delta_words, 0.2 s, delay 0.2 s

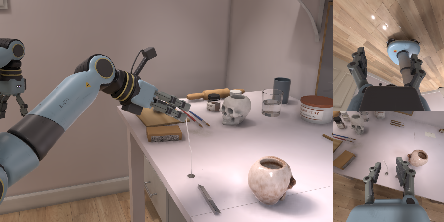R 27 283 801, 76 50 43, 56 -14 -82, 42. L -492 408 1045, -6 99 -12, 90 0 -44, 104. Camera 1222, 0 33 94, 100 0 0

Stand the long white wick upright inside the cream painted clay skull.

R right 2 down 46 away 3 tipnear 11 cw 2 tipleft 10 L up 1
